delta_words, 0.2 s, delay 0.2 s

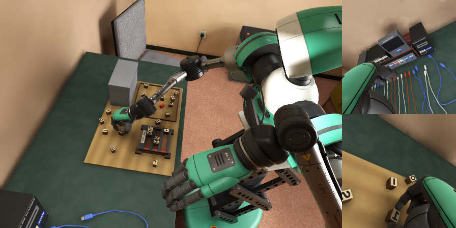R -112 866 660, 0 100 0, -91 0 41, 13, tips 15 27 124, 15 67 126, 7 44 74, -10 40 66, -22 39 59. L 106 453 221, 0 100 0, 98 0 19, 96, tips 15 12 123, 21 -106 124, 4 -106 125, -13 -107 122, -28 -104 102. Base. Camera 902, 9 74 67, 99 -12 0

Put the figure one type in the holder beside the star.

R right 1 down 1 ccw 1 close 8t500503499i500494499m500500500r500500500l500500500 L right 0 B500500500
